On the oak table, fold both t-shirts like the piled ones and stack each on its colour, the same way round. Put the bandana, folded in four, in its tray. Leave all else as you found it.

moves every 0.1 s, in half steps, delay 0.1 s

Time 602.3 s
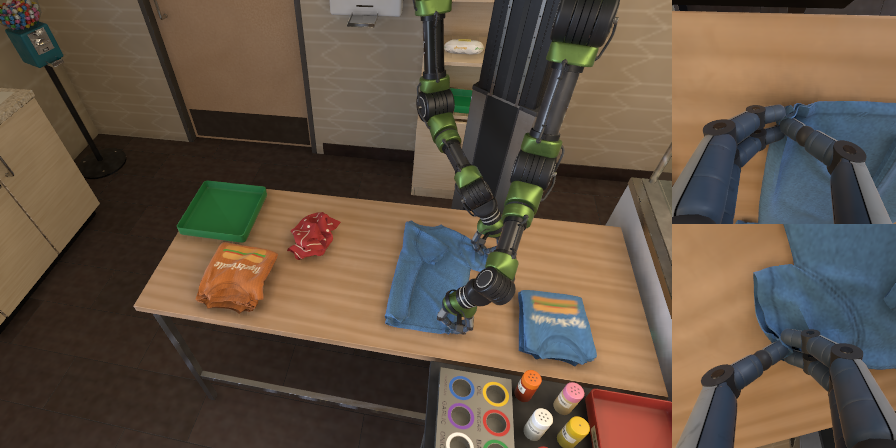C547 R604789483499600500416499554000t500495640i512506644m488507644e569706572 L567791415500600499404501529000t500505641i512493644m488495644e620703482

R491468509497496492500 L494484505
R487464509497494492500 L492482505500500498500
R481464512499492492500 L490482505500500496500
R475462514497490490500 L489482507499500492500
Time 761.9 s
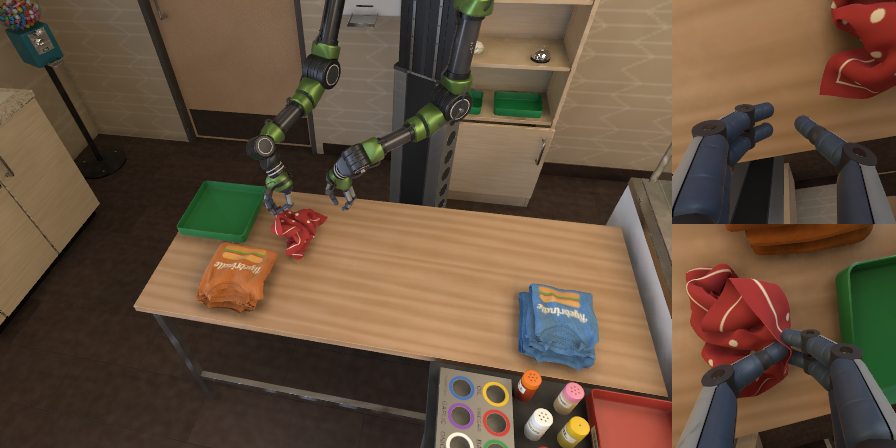C547 R433771521482597483406488532000t500495640i512505644m488507644e478687602 L486776532501600500414501552021t500519646i512482647m488482647e577695556

L435524516
L445526513
L455532510
L463536507500500500500
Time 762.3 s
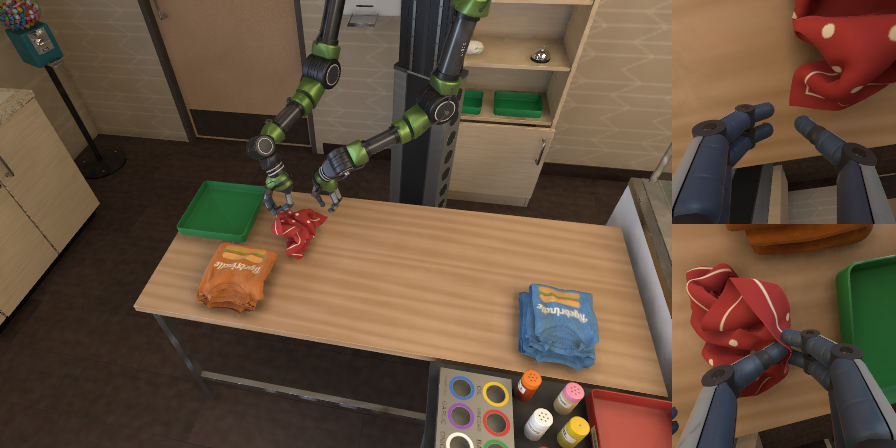C547 R434771522482597483406488532000t500495640i512505644m488507644e478688602 L474780534500600500414500550020t500519646i512482647m488482647e566694553

L468540507498500498500
L472542506
L478542506498500498500
L486538505
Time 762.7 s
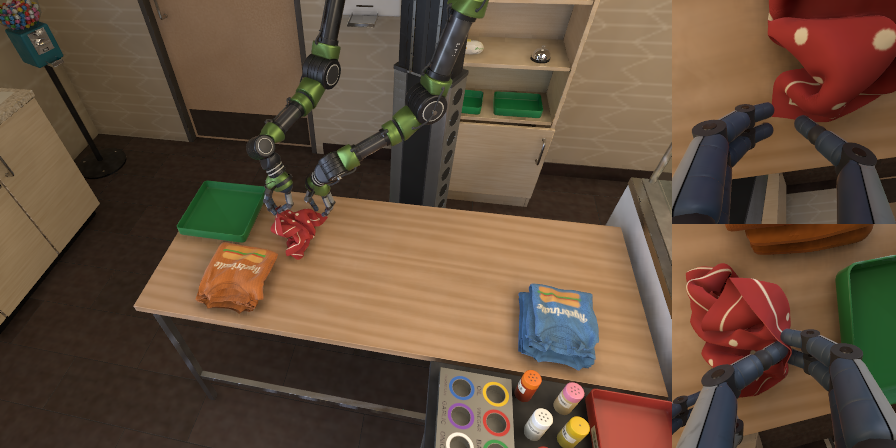C547 R434771521482597483406488532000t500495640i512505644m488507644e478688602 L468786535501600499414501550020t500519646i512482647m488482647e557691551

L492528503
L498520502
L500516502
L502512502
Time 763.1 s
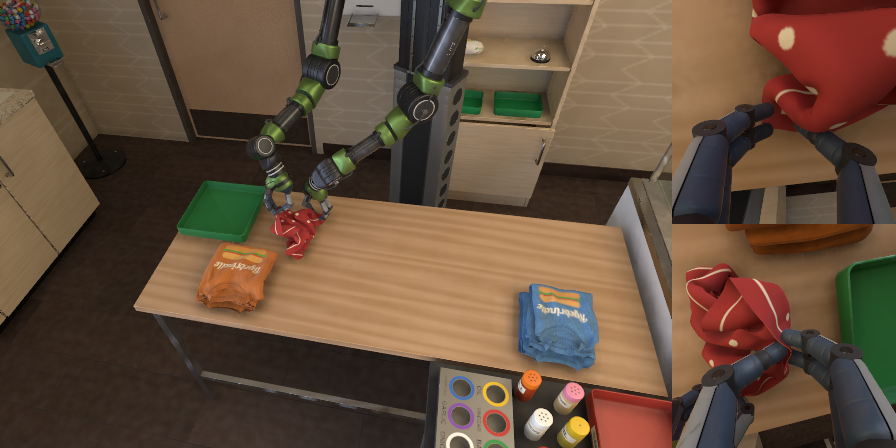C547 R434771522482597483406488532000t500495640i512505644m488507644e478688602 L466792535502600499413502550020t500519646i512482647m488482647e550689549

L502508502
L502506502
hold
hold
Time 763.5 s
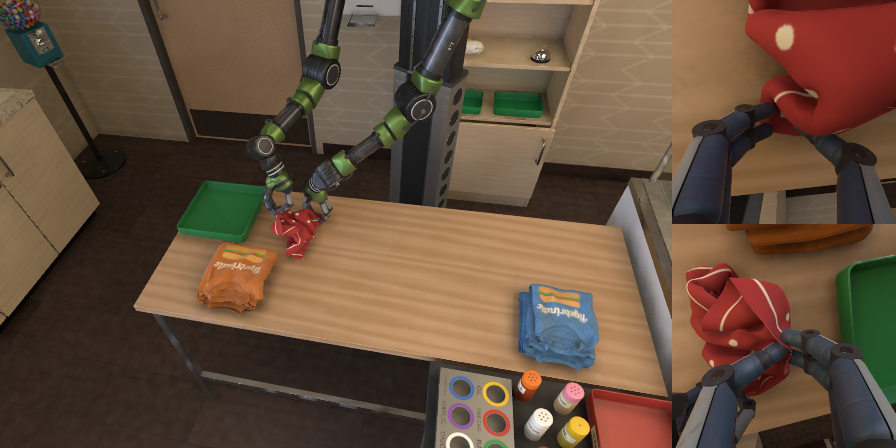C547 R434771522482597483406488532000t500495640i512505644m488507644e478688602 L466793536502600499413502550020t500519646i512482647m488482647e549688549

hold
hold
Lt500501500
hold
hold
Lt500502501
hold
hold
Li500500499
hold
hold
Lt500502501
Li500500501
Lt500503501
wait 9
Lt500503501
hold
hold
hold
hold
hold
hold
Lt500504501
hold
hold
hold
hold
Lt500502501
hold
hold
L504502500500500498500
hold
hold
Lt500502500
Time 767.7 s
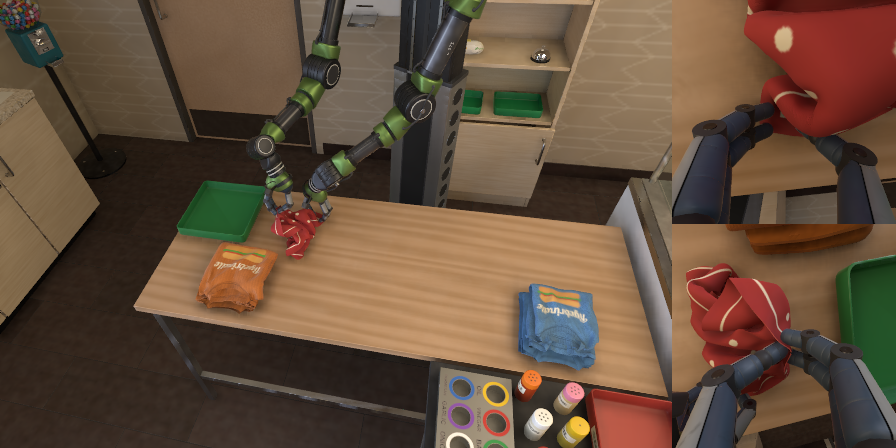C547 R434771522482597483406488532000t500495640i512505644m488507644e478687602 L466793536502600499414502550021t500520646i512482647m488482647e549688549

hold
Lt500501500
hold
Li500502500m500502500
L502502502t500496499i500505499m500504499
L500502502t500488496i500510497m500509497
L498502504498500498500t500479491i500517493m500516493
Lt500476488i500519491m500519492
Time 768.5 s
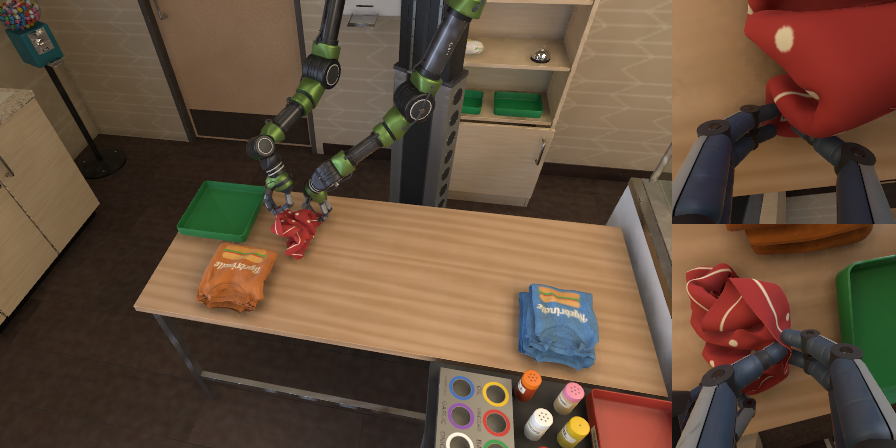C547 R434771522482597483406488532000t500495640i512505644m488507644e478688602 L466794536502600499414503550000t500509641i512492644m488491644e548688548

L496498504t500482491i500516493m500516494
L498498504t500488494i500512495m500511496
L498498504
L498498504t500487494i500512495m500511495
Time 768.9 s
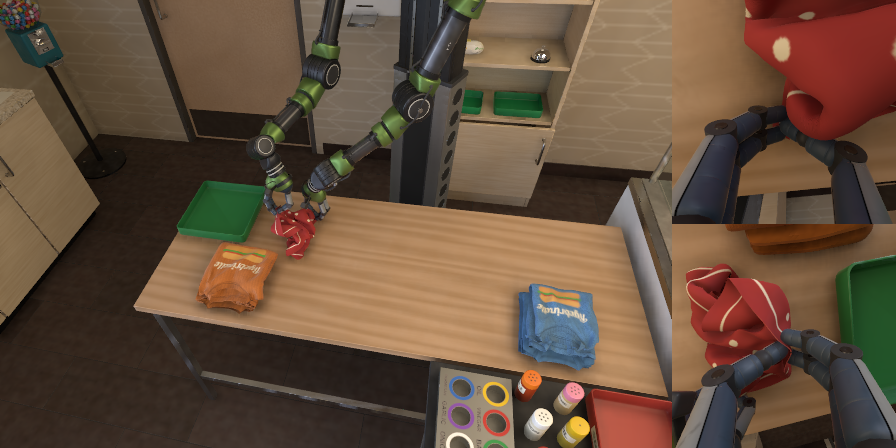C547 R434771522482597483406488532000t500495640i512505644m488507644e478688602 L465794536503600498414503550000t500505640i512495643m488496643e547687549

L498498504t500484491i500515493m500514493
L496498504t500482490i500516492m500515493
Lt500481489i500517491m500516492
L496500502
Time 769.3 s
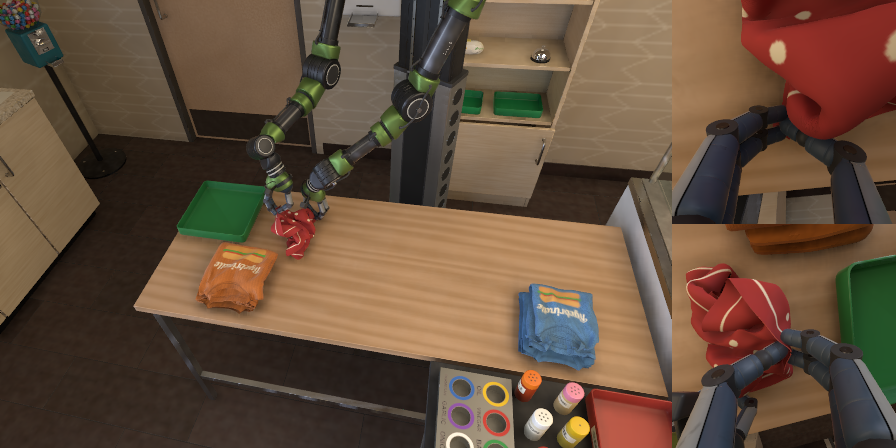C547 R434771522482597483406488532000t500495640i512505644m488507644e478688602 L465794537503600498414503550000t500505640i512496643m488496643e546687549

hold
Li500518491
hold
L502498502
Lm500516491
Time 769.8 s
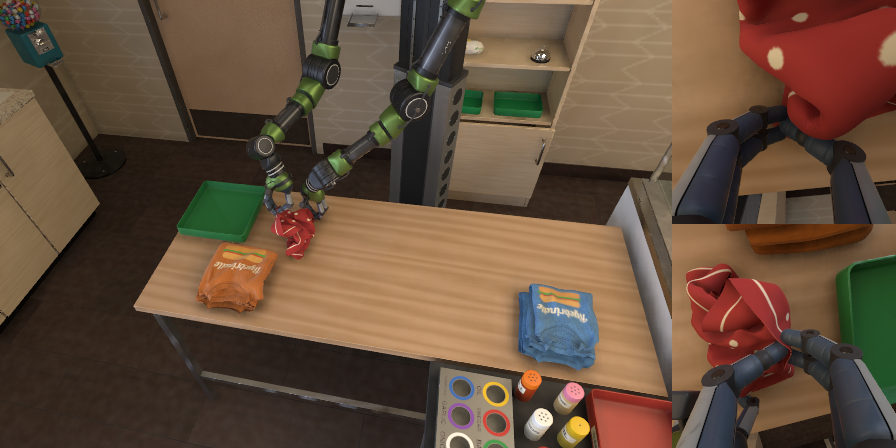C547 R434771522482597483406488532000t500495640i512505644m488507644e478688602 L464794537503600498414503550000t500505641i512496644m488496643e545687548

Lt500480488
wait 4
L506490499
L512482499
L516474497m500517491
L518472496
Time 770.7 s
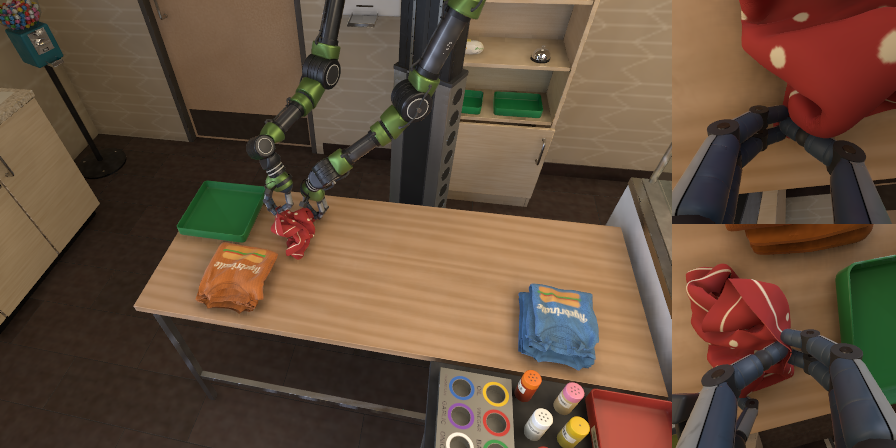C547 R433771522482597483406488532000t500495640i512505644m488507644e478688602 L465793537503600498414503550000t500504641i512496644m488496643e547687549

L518470496
L518470498
L518470498
L518470498
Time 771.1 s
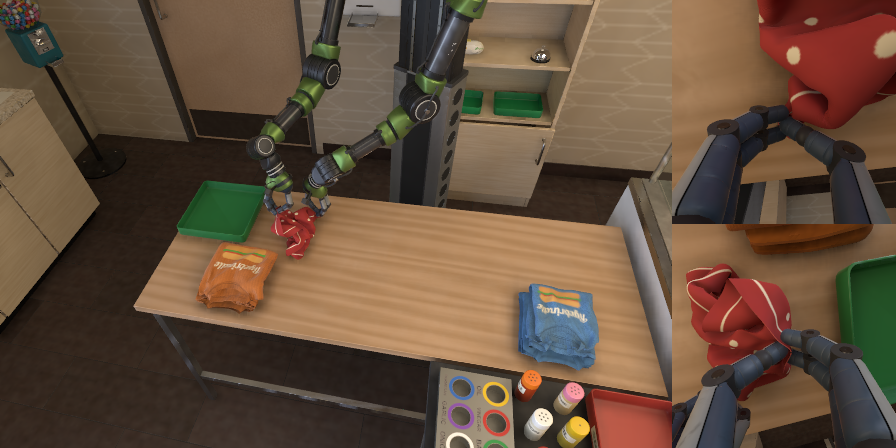C547 R434771522482597483406488532000t500495640i512505644m488507644e478688602 L467788536503600498414503550000t500505641i512496644m488497643e555691551

L518470498
L518472498
L514480499
L508488499
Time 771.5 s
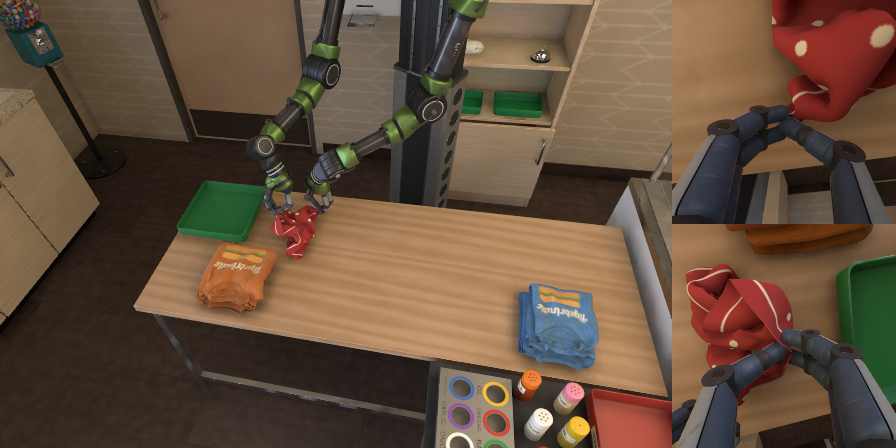C547 R434771522482597483406488532000t500495640i512505644m488507644e478687602 L470784536503600498414503550000t500505641i512496644m488497643e559692552

hold
hold
hold
hold
hold
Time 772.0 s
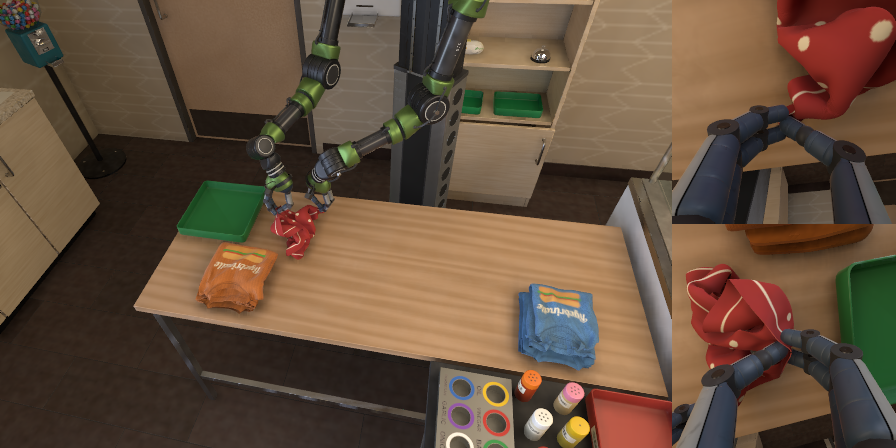C547 R434771522482597483406488532000t500495640i512505644m488507644e478687602 L470782535503600498414503550000t500505641i512496644m488497643e560692552

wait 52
R509488511498502500500 L513484493496500502500
R518478521496506500500 L525472486494502505500
R523470528494510501500 L534460479493504507500
R527466532492510501500 L538456477491506509500
R527466532492510501500 L538454477491506509500
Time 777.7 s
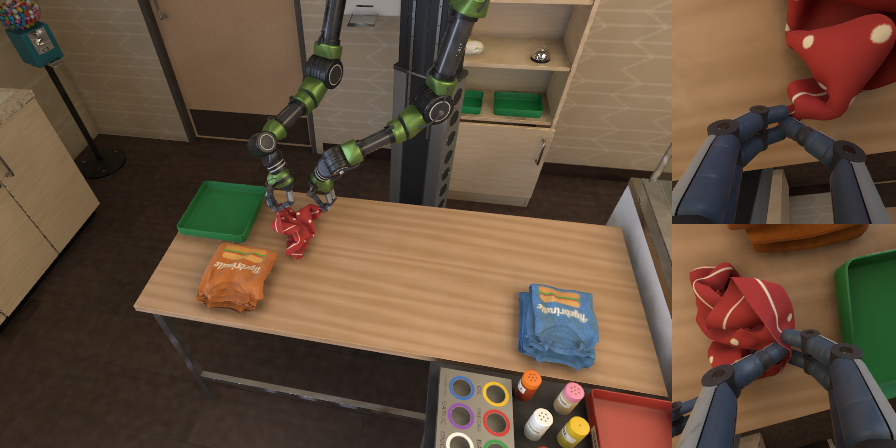C547 R435769524481597482407488535000t500495640i512505644m488507644e481690606 L473779533501600496414503551000t500505641i512496644m488497643e565693553

R527466532492510501500 L538454477489506509500
R525466530492512501500 L538454475489506509500
R523466532492512501500 L536454475489506509500
R525466532492512501500 L538456475491506509500
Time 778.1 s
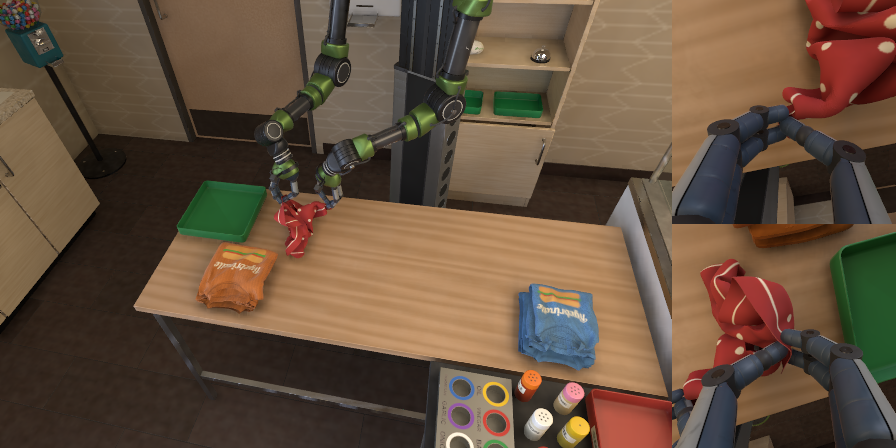C547 R440763529480596479409490541000t500495640i512505644m488507644e489693616 L479771529495599490416501554000t500505641i512496644m488497643e576695556

R525466532494510501500 L538456475491504509500
R525466532494510501500 L538456477491504509500
R525466532492510501500 L538454475489504509500
R525466532492512501500 L538454477489506507500
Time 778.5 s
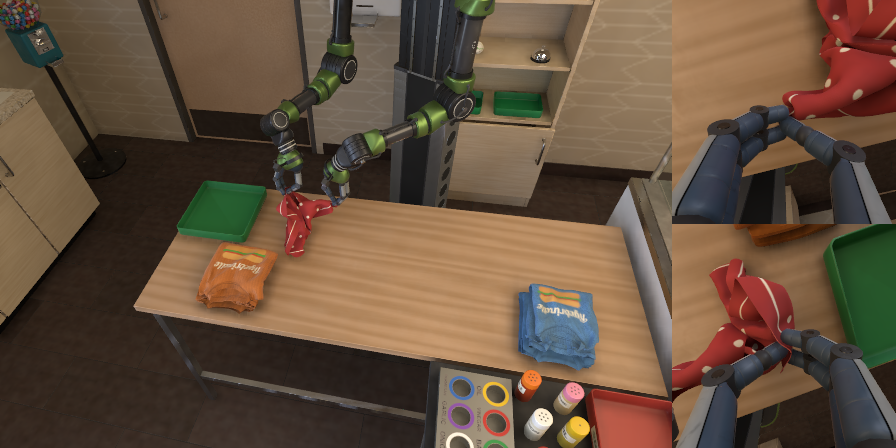C547 R443757534478595476412491547000t500495640i512505644m488507644e494695624 L485764525489598485417499556000t500504641i512496644m488497643e584696559

R525468532492512501500 L538454477489506507500
R525468532492512501500 L536454477489506507500
R525468532492510499500 L538456475489506507500
R525466532492510499500 L538456475489506507500
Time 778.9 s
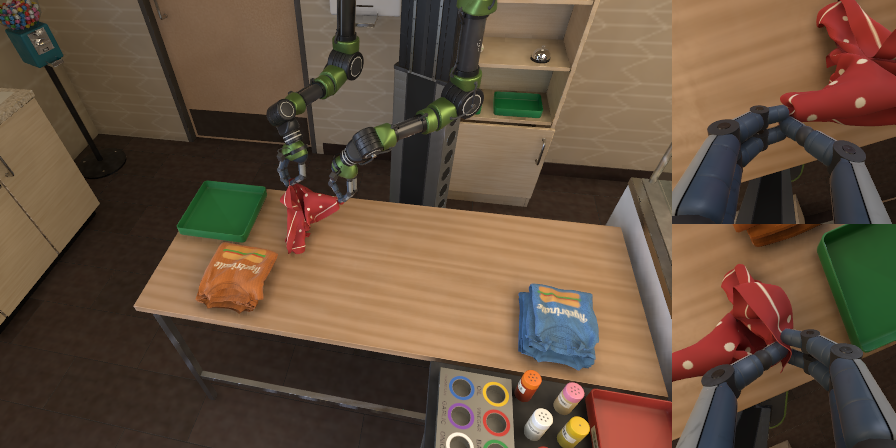C547 R446753538476594474415493552000t500495640i512505644m488507644e499695629 L490758521485597480419499558000t500504641i512496644m488497643e588695562

R525466532492510499500 L538454475489504507500
R525466532492510501500 L538454477489504509500
R525466532492510501500 L538454477489504509500
R525466532492510501500 L538456477489506507500
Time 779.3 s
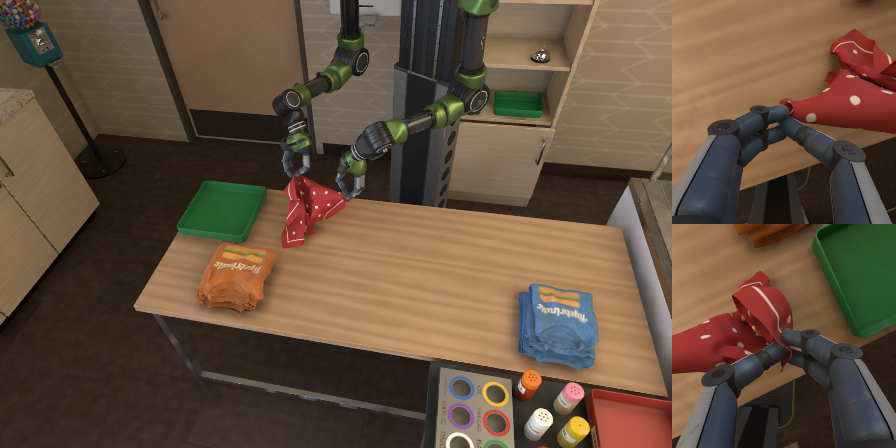C547 R450748543475593471418496557000t500495640i512505644m488507644e504695636 L495751517480595475421499561000t500504641i512496644m488497643e594695565

R525466532492512499500 L536454475489506507500
R525466532492512499500 L538454475489506507500
R523468530494510499500 L534456477489504507500
R518476522496506500500 L527470486
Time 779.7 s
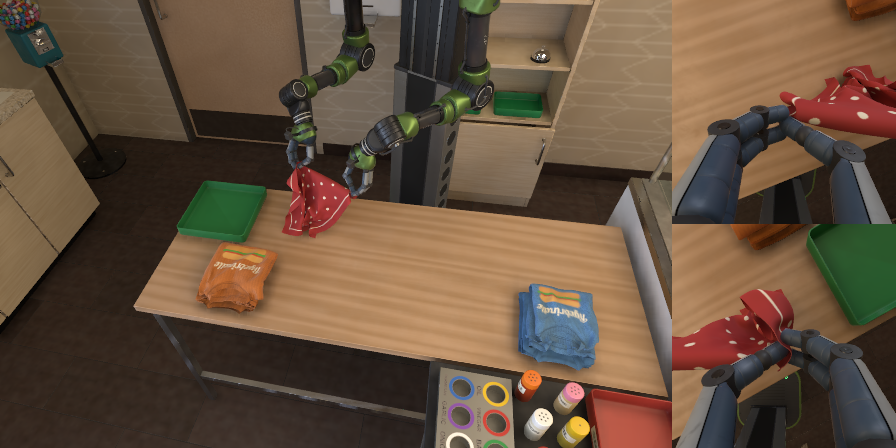C547 R454742548473591468422499563000t500495640i512505644m488507644e511694644 L501743512475592470423500564000t500504641i512496644m488497643e598694571

L515482491
R505494508498502500500
hold
hold
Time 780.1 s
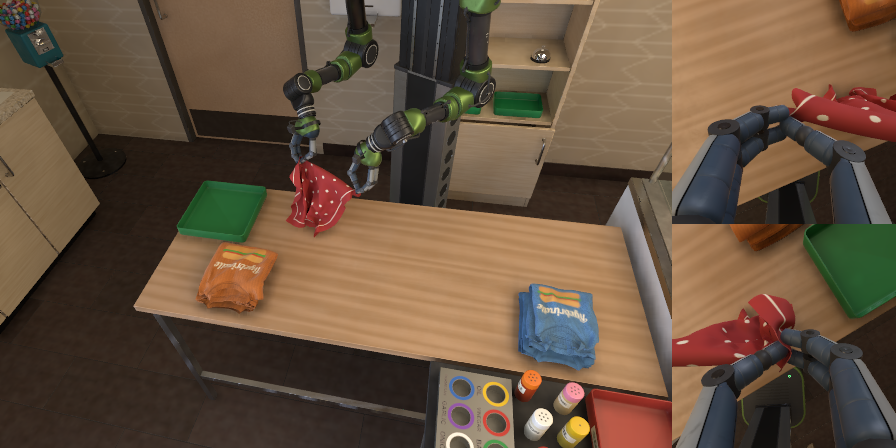C547 R456740550473591468423500564000t500495640i512505644m488507644e512694646 L504740510473591468423500564000t500504641i512496644m488497643e599694572

hold
hold
hold
hold
hold
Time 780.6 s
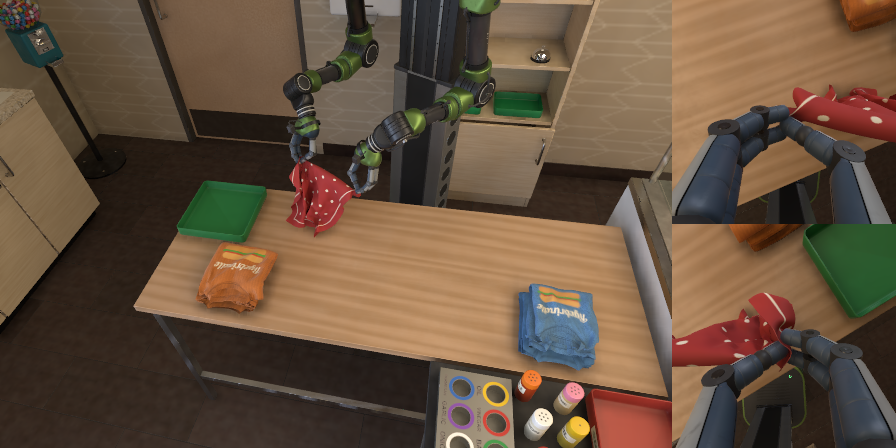C547 R456740550473591468423500564000t500495640i512505644m488507644e512694646 L504740510473591468423500564000t500504641i512496644m488497643e599694572

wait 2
Rt500518490i500485492m500483492
Rt500513494i500489495m500488495
Rt500507497i500494497m500492497
Rt500503500i500498499m500496499
Rt500501501i500499500m500498499
Rt500499502i500500501m500499500
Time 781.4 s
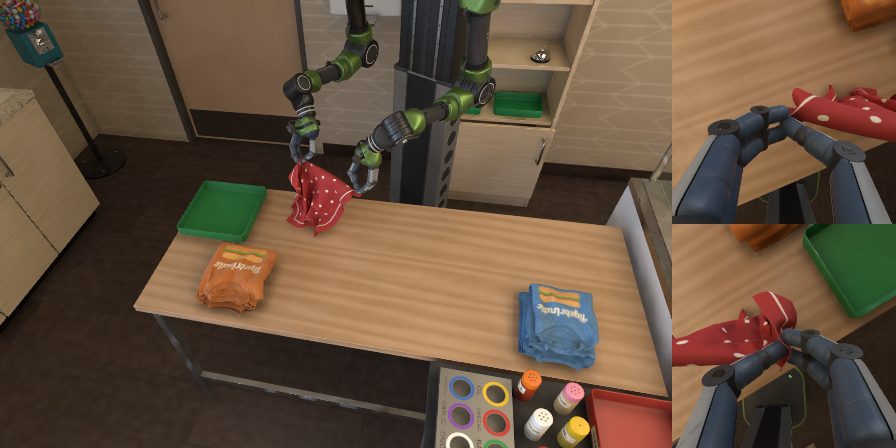C547 R456740550473591468423500564000t500494642i512506644m488507645e512694646 L504740510473591468423500564000t500504641i512496644m488497643e599694572

Rt500499501
Rt500499501i500500501m500500501
hold
Rt500499501i500501500
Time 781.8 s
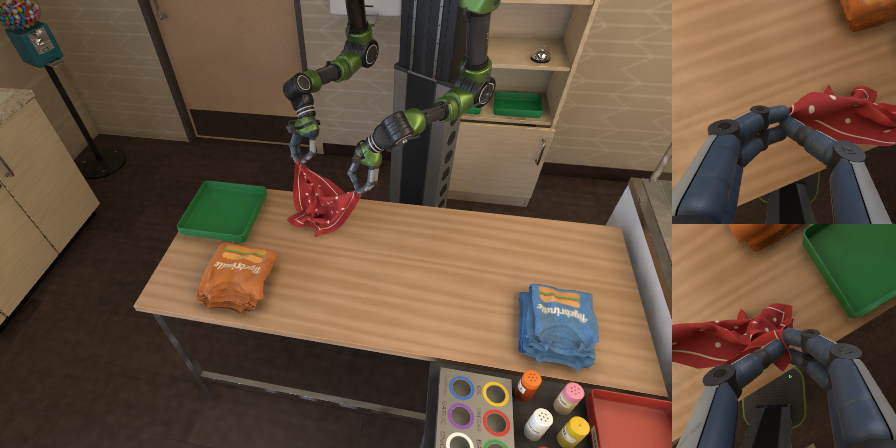C547 R456740550473591468423500564000t500493643i512507646m488507645e512694646 L504740510473591468423500564000t500504641i512496644m488497643e599694572

hold
hold
hold
hold
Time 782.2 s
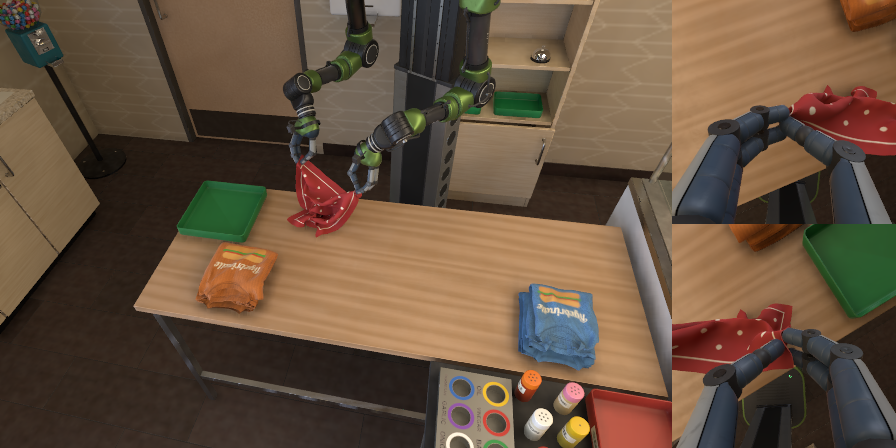C547 R456740550473591468423500564000t500492644i512507646m488507646e512694646 L504740510473591468423500564000t500504641i512496644m488497643e599694572

L508498497
Rm500501500 L513498493
L519500488
L521500486
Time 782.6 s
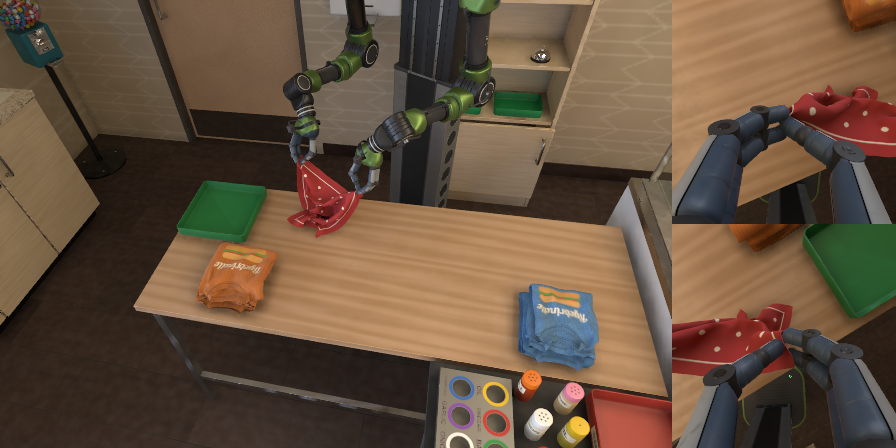C547 R456740550473591468423500564000t500492644i512507646m488507646e512694646 L505740509473591468423500564000t500504641i512496644m488497643e599693572

L521500486
L521498486
L521498486
L521498484
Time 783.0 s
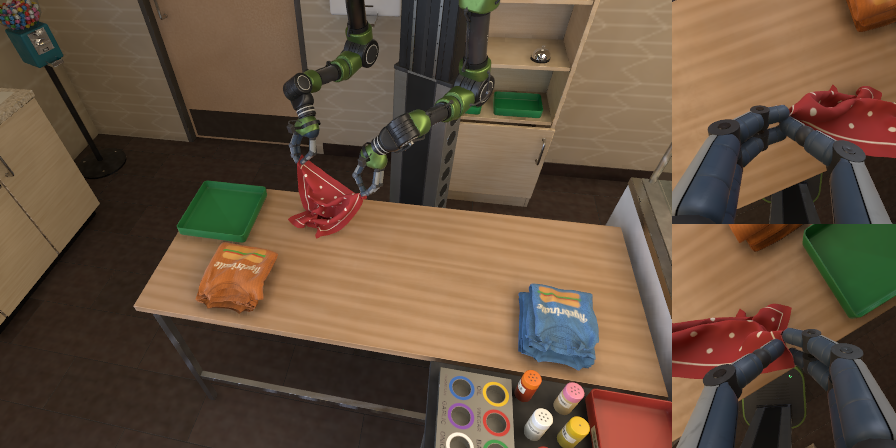C547 R456740550473591468423500564000t500492644i512507646m488508646e512694646 L508740507473591468423500564000t500504641i512496644m488497643e599693573

L519498484
L519498484
L519498486
L521500486
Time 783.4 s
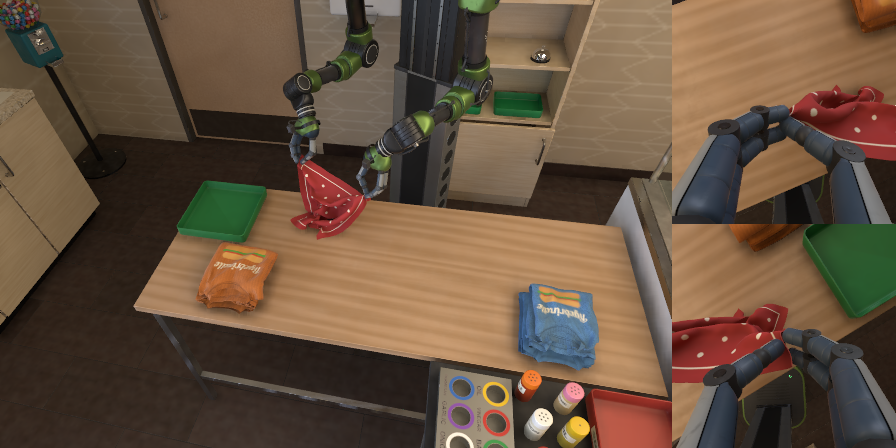C547 R456740550473591468423500564000t500492644i512507646m488508646e512694646 L511740504473591468423500564000t500504641i512496644m488497643e598693575

L521500486
Rt500499500 L521500486
L515498491
hold
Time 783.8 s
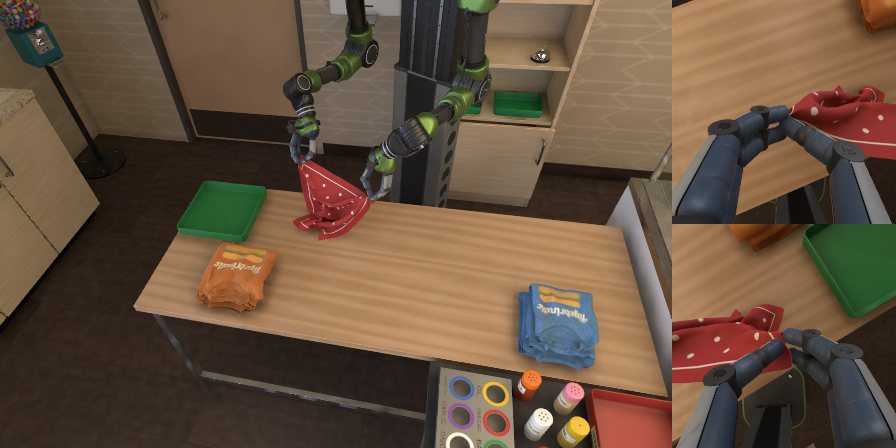C547 R456740550473591468423500564000t500491644i512507646m488508646e512694646 L514740502473591468423500564000t500504641i512496644m488497643e597693575

hold
hold
hold
hold
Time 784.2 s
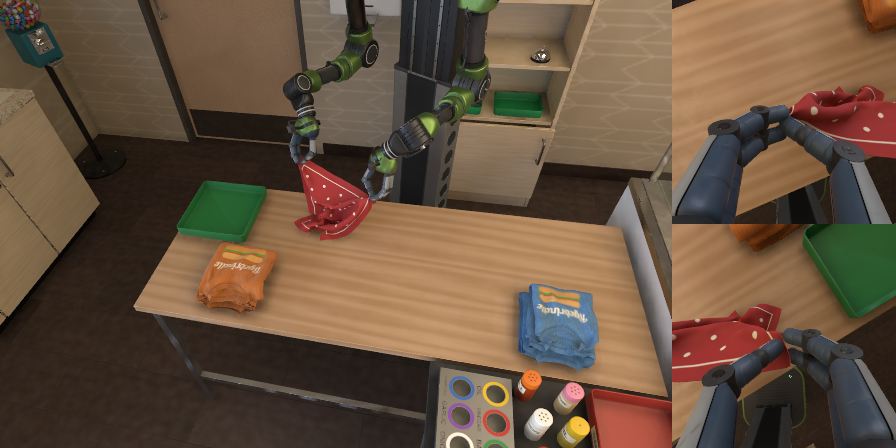C547 R456740550473591468423500564000t500491644i512508646m488508646e512694646 L515740501473591468423500564000t500504641i512496644m488497643e597693576

hold
hold
hold
Rt500501501i500499501m500499501
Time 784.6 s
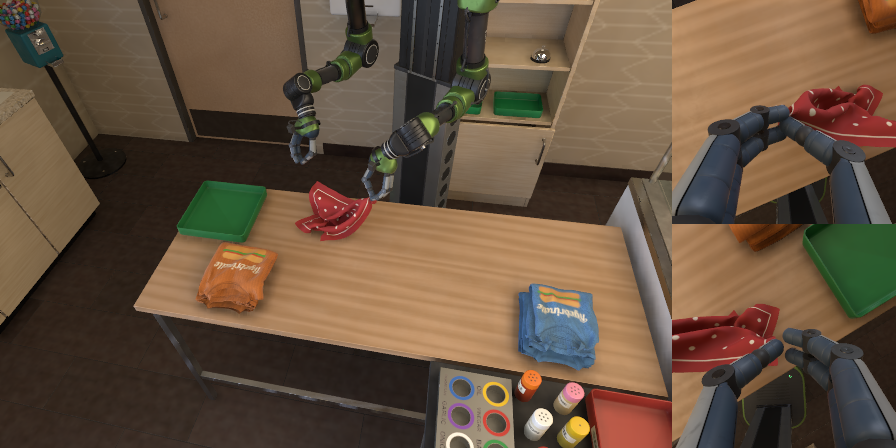C547 R456740550473591468423500564000t500491644i512507646m488508646e512694646 L515740501473591468423500564000t500504641i512496644m488497643e597693576

Rt500502501i500497501m500497501
Rt500503501
Rt500501500i500499500m500499500
Rt500502499i500498499m500498499
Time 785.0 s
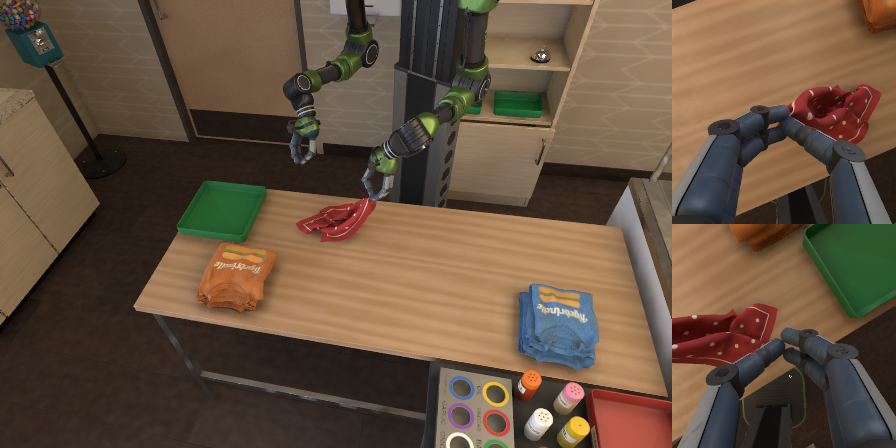C547 R456740550473591468423500564000t500493645i512505647m488505647e512694646 L514740501473591468423500564000t500504641i512496644m488497643e597693576

Rt500502499
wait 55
R526518500503508494500i500499500
R550536496505518488500t500499500i500501500m500501500
R568550494506524481500t500495500i500505500m500505500
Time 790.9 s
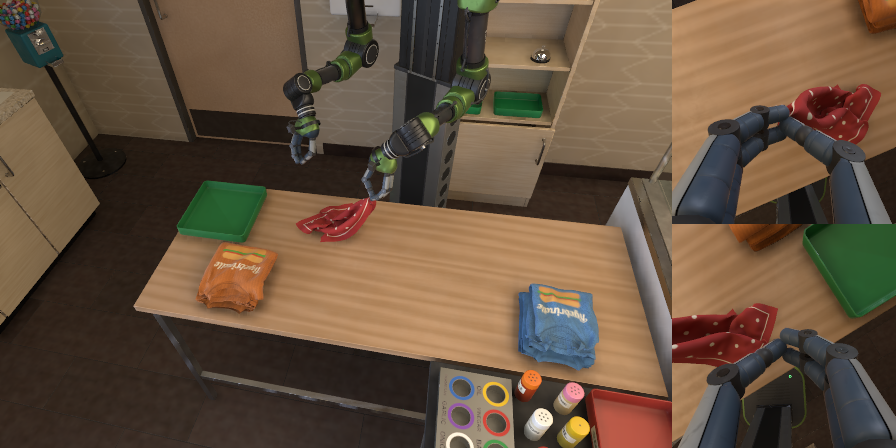C547 R457740550473591468424500565000t500494645i512505646m488505646e512694646 L514740501473591468423500564000t500504641i512496644m488497643e597693576

R574554493508526479500
R574556495508526479500t500493501i500508501m500508501
R572556496508526481500i500505501m500505501
R568558496509526483500t500495500i500505500m500505500
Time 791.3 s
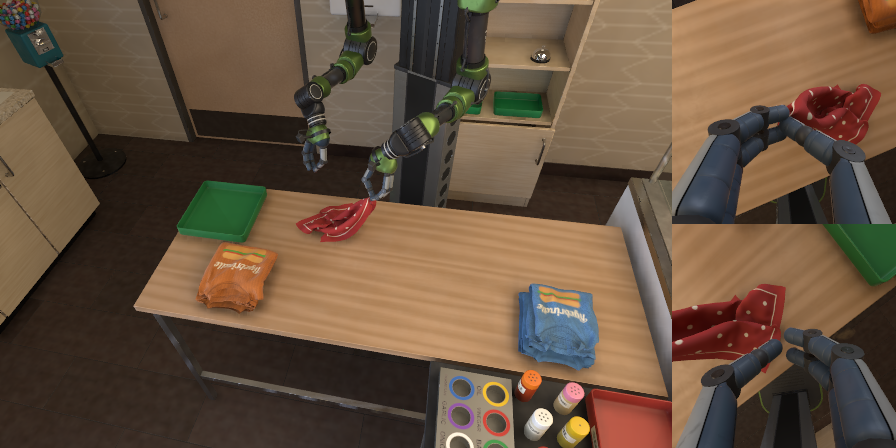C547 R469750549480595477435505576007t500488645i512511647m488511647e511693651 L515740501473591468423500564000t500504641i512496644m488497643e597693576

R564556494509526483500t500496500i500504500m500504500 L500500500
R560558495509526483500
R554556493509524485500t500497500i500503500m500503500
R550556494509522487500
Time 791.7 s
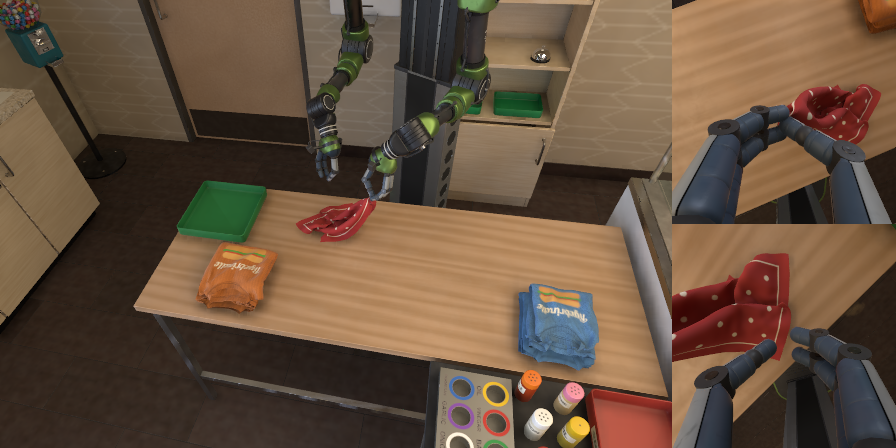C547 R478758548485597483446506584015t500483645i512515647m488515647e509693652 L514740501473591468423500564000t500504641i512496644m488497643e597693576

R546556494509522487500t500498500i500502500m500502500
R542556496509520489500
R538558495507520489500t500499500i500502500m500502500
R534558495507518491500m500501500
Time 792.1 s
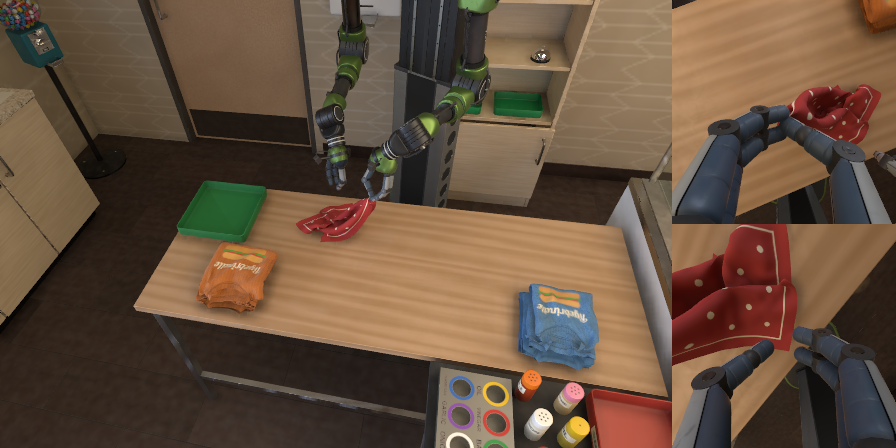C547 R485767547490599490457505590019t500481645i512517647m488517647e506694650 L514740501473591468423500564000t500504641i512496644m488497643e597693575

R532562493509518491500t500499500m500501500
R528564494509518491500
R526564494509518491500
R524564496509518491500
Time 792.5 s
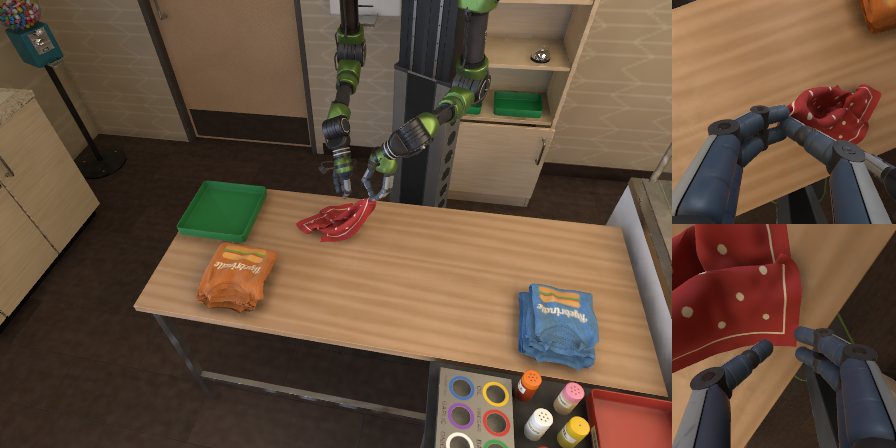C547 R490777546494600496466502594022t500480645i512519647m488519647e503695646 L514740501473591468423500564000t500504641i512496644m488497643e597693575

R522560496509516493500i500501500m500501500
R516552499508512495500
R512544499506510497500
R506534499
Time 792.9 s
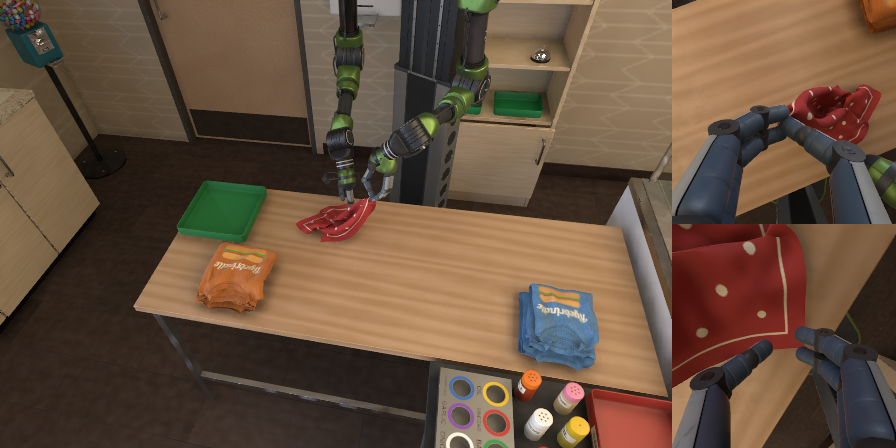C547 R494788545498600502476498597022t500480645i512519647m488519647e502695639 L514740501473591468423500564000t500504641i512496644m488497643e597693575

R504526500
R502518502
R502514502
R500510502
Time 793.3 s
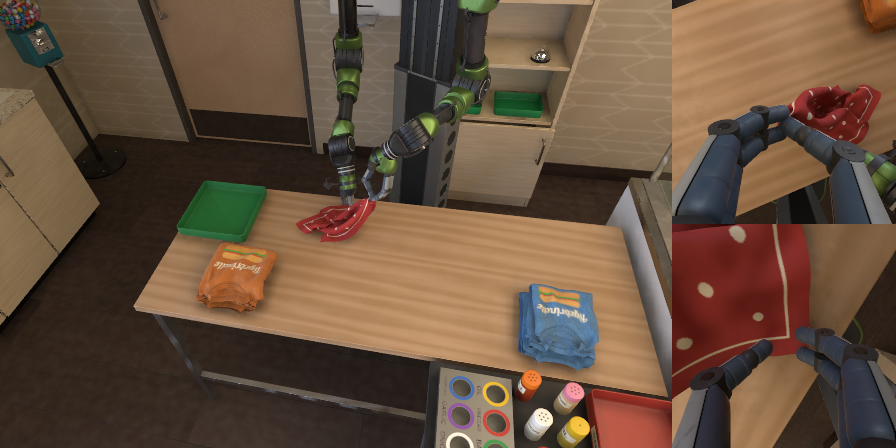C547 R494792545499600503478497597023t500480645i512520647m488520647e501695637 L514740501473591468423500564000t500504641i512496644m488497643e597693575

R500508502
hold
hold
Rt500499500
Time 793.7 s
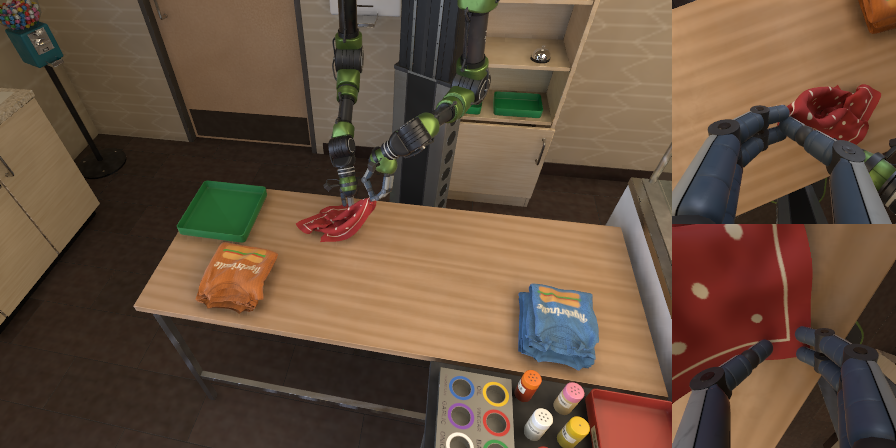C547 R494793545499600503478497597023t500480645i512520647m488520647e501695636 L514740501473591468423500564000t500504641i512496644m488497643e597693575

hold
hold
hold
hold
Rt500499501
hold
hold
hold
Rt500498500
hold
hold
hold
hold
hold
hold
hold
Rt500499501
hold
hold
hold
hold
hold
hold
hold
hold
Rt500498500
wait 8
Rt500499501
hold
hold
hold
hold
Rt500499500
hold
hold
hold
hold
hold
hold
R502502500m500499500
R502502498t500507497i500494498m500494498
R502502496502500500500t500518493i500486495m500486495
R501500494t500527487i500479491m500479491
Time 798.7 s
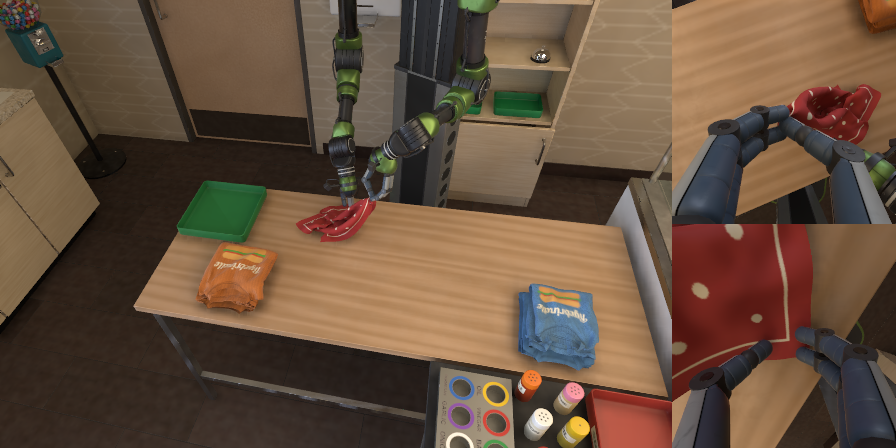C547 R494793545499600503478497597017t500483644i512517646m488516646e501696635 L514740501473591468423500564000t500504641i512496644m488497643e597693575

R503498494t500525487i500480491m500480491
R503500494t500490507i500506505m500506505
R504500496t500489507i500507504m500507504
R502500496t500499502i500499501m500499501
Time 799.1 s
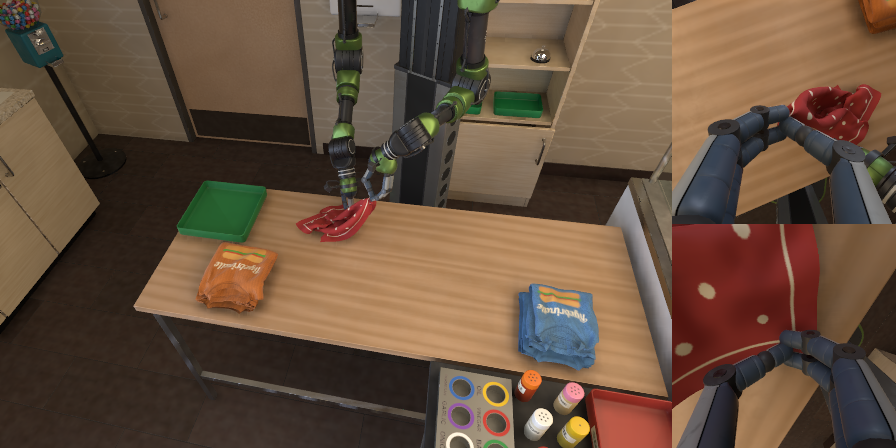C547 R495793544499600503478496597000t500498639i512505642m488505642e501696634 L514740501473591468423500564000t500504641i512496644m488497643e597693575

R502498496t500497502i500502501m500502501
R501498494t500507497i500494498m500494498
R503498494t500515491i500487494m500487494
R503500494t500498503i500501502m500501502
